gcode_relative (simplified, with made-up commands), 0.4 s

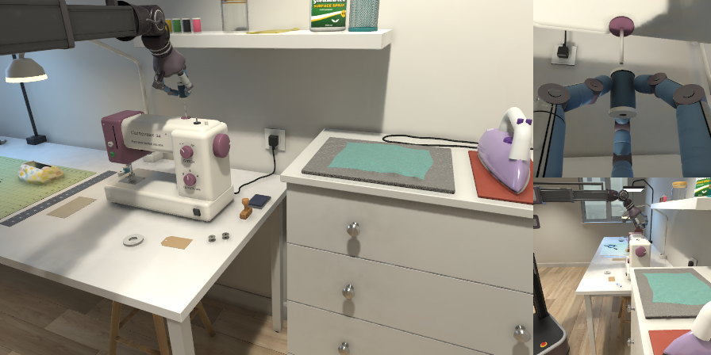R 604 759 379, 36 50 -79, -47 83 31, 25, tips 0 -20 146, 18 11 146, -17 10 146. Camera 411 -395 579, 34 85 -40, 93 -38 -2

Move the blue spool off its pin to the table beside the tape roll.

G91 G1 X-6.8 Y-9.2 Z0.6 A0.0 B0.0 C0.0 S10.0
M100 (index) -0.5 -1.9 -0.2
M100 (middle) -1.1 -0.5 1.2
